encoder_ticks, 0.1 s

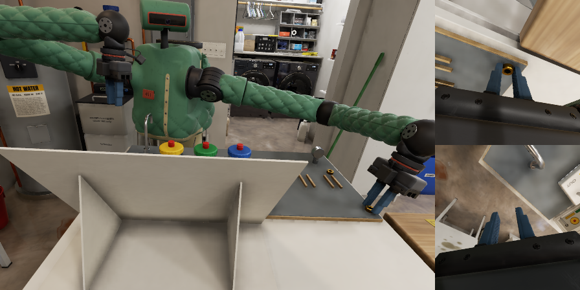R joints 112 26 -85 124 -72 94 -60, 520 50 1111, 11 -4 -99, 35 94 0, 30. L joints -38 79 51 90 99 -96 -71, 557 834 929, 13 -28 -95, 91 42 0, 20. Torso joints 558. Base. Camera 1135 521 1314, -88 -19 -43, -24 97 6
3320,2342,1085,3461,1230,3119,1362,30,1611,2951,2627,3072,3171,954,1244,20,558,0,0,2048

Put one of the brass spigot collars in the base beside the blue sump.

3320,2343,1085,3461,1230,3119,1362,30,1616,2952,2632,3083,3172,947,1258,0,558,0,0,2048
